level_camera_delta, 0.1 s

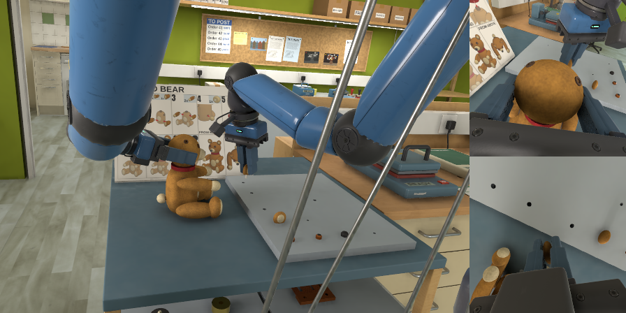R 60 303 858, 17 98 12, 80 -6 -59, 13. L -102 266 825, 83 30 48, 50 -1 -87, 81. Base. Camera 417, 2 31 95, 100 -8 0

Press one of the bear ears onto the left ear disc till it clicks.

R451475518493476505488 L500499500500500500490 B500500500
